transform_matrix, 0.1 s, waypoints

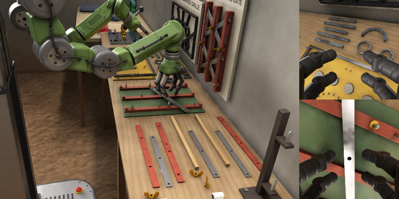R 543 -59 905, 0 0 -100, -95 -33 0, 35, tips 18 -26 146, 18 26 146, -18 26 146, -18 -26 146. L 532 362 1040, 62 45 -64, 32 -89 -31, 36, tips 18 26 147, 18 -26 147, -18 -26 147, -18 26 146. Base. Camera 131 -1098 1447, 27 84 -46, 96 -28 5
right matrix: 0.326 -0.945 0.002 0.543 -0.945 -0.326 0.000 -0.059 0.001 -0.002 -1.000 0.905; gripper: 0.035; thumb: 0.018 -0.026 0.146; index: 0.018 0.026 0.146; middle: -0.018 0.026 0.146; ring: -0.018 -0.026 0.146
left matrix: 0.715 0.323 0.620 0.532 0.015 -0.894 0.448 0.362 0.699 -0.312 -0.644 1.040; gripper: 0.036; thumb: 0.018 0.026 0.147; index: 0.018 -0.026 0.147; middle: -0.018 -0.026 0.147; ring: -0.018 0.026 0.146
base: 0.000 0.000 0.000

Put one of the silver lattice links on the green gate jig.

right matrix: 0.327 -0.945 0.001 0.543 -0.945 -0.327 0.000 -0.059 0.001 -0.001 -1.000 0.902; gripper: 0.033; thumb: 0.018 -0.024 0.146; index: 0.018 0.023 0.146; middle: -0.018 0.024 0.146; ring: -0.018 -0.024 0.146
left matrix: 0.717 0.323 0.617 0.532 0.015 -0.893 0.450 0.362 0.697 -0.313 -0.645 1.040; ring: -0.018 0.026 0.147
